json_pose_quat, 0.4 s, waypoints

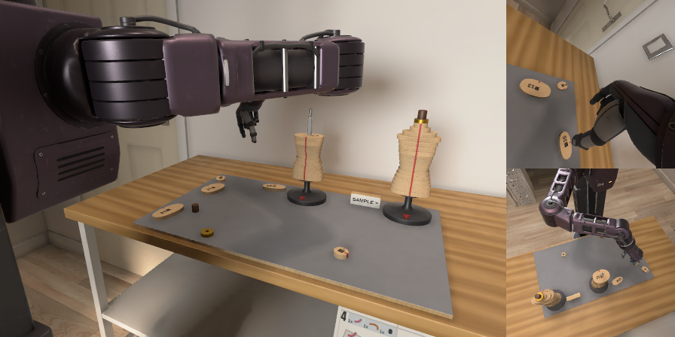R 573 -75 178, 11 -12 -99, 69 73 -1, 40, tips 12 4 105, 13 75 106, 5 36 62, -9 34 55, -18 33 50. Base. Camera -207 -421 360, 87 37 -31, 39 -92 -1
{"arm": {"position": [0.573, -0.075, 0.178], "rotation": [0.075, 0.369, 0.926, -0.034], "gripper": 0.040, "thumb": [0.012, 0.004, 0.105], "index": [0.013, 0.075, 0.106], "middle": [0.005, 0.036, 0.062], "ring": [-0.009, 0.034, 0.055], "little": [-0.018, 0.033, 0.050]}, "base": [0.000, 0.000, 0.000]}

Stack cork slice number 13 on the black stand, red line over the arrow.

{"arm": {"position": [0.548, 0.029, 0.073], "rotation": [0.170, 0.183, 0.968, -0.034], "thumb": [0.012, 0.003, 0.104]}}
